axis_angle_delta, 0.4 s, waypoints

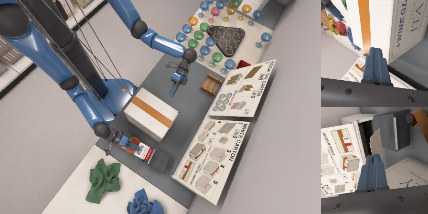R 592 -382 215, 84 -2 -55, -55 2 -84, 0. L 639 -36 318, -2 -74 -67, 32 63 -71, 0. Base. Camera 673 -402 1105, -7 32 -94, 90 42 7

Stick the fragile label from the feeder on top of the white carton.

right position: 0.1 0.0 0.1; rotation: 0.14 -0.94 0.32 0.2; gripper: 0.0
left position: 0.0 0.0 0.0
base: 0.0 0.0 0.0
